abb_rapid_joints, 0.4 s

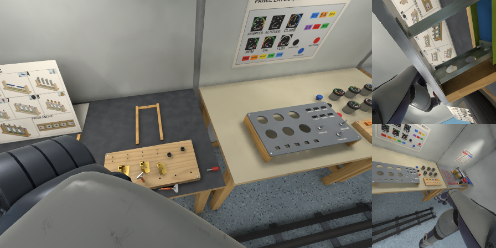R joints 117 89 -67 107 -86 103 -161, 392 -470 556, 0 0 -100, 100 0 0, 96, tips 15 -12 123, 21 106 124, 4 106 125, -13 107 122, -28 104 102. L joints -30 19 115 65 84 -35 -148, -231 857 175, -48 85 -23, -87 -49 -1, 9, tips 15 -29 125, 16 -61 126, 6 -44 66, -10 -42 58, -21 -41 53. Torso joints 855. Base. Camera 112 42 699, 51 34 -79, 56 -83 0
T_ROB_R: MoveAbsJ [117.4,89.0,-67.4,107.1,-86.3,102.5,-161.5], vmax, fine, tool0;
T_ROB_R: g_MoveTo 96.0;
T_ROB_R: Set_thumb [15.0,-12.0,123.1];
T_ROB_R: Set_index [21.1,105.6,124.2];
T_ROB_R: Set_middle [4.0,106.3,125.3];
T_ROB_R: Set_ring [-12.5,106.7,121.6];
T_ROB_R: Set_little [-28.1,104.4,102.2];
T_ROB_L: MoveAbsJ [-30.0,19.0,115.4,65.2,84.1,-35.3,-147.8], vmax, fine, tool0;
T_ROB_L: g_MoveTo 8.9;
T_ROB_L: Set_thumb [15.0,-28.7,124.6];
T_ROB_L: Set_index [15.7,-61.2,125.6];
T_ROB_L: Set_middle [6.5,-44.0,65.9];
T_ROB_L: Set_ring [-10.0,-41.8,58.4];
T_ROB_L: Set_little [-21.4,-41.0,53.1];
Set_torso [854.7];
Set_base [0.0,0.0,0.0];

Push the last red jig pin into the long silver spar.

T_ROB_L: g_MoveTo 15.0;
T_ROB_L: Set_thumb [15.0,-25.4,124.6];
T_ROB_L: Set_index [14.9,-68.4,125.8];
T_ROB_L: Set_middle [6.5,-41.8,70.9];
T_ROB_L: Set_ring [-9.9,-40.0,63.2];
T_ROB_L: Set_little [-21.5,-40.6,56.7];
Set_base [0.0,0.1,0.0];
